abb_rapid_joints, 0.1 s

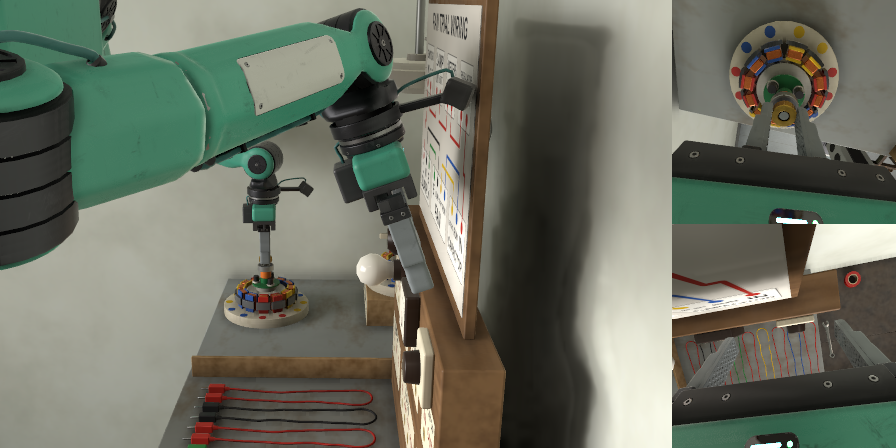R joints 70 54 -73 118 -118 86 -118, 573 -246 410, 35 0 -94, 0 -100 0, 110. L joints -28 56 4 105 53 -74 16, 337 533 129, 0 0 -100, 9 -100 0, 26. Torso joints 896. Base. Camera 502 -928 653, -1 96 -30, 100 1 1
T_ROB_R: MoveAbsJ [69.6,54.1,-73.3,118.2,-118.4,85.7,-118.4], vmax, fine, tool0;
T_ROB_R: g_MoveTo 110.0;
T_ROB_L: MoveAbsJ [-27.9,56.3,3.8,105.2,52.5,-73.8,16.4], vmax, fine, tool0;
T_ROB_L: g_MoveTo 25.9;
Set_torso [896.0];
Set_base [0.0,0.0,0.0];

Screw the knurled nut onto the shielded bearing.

T_ROB_L: MoveAbsJ [-27.8,62.5,-1.4,105.0,56.2,-69.0,-6.9], vmax, fine, tool0;
T_ROB_L: g_MoveTo 15.0;
Set_base [-0.1,0.0,0.0];
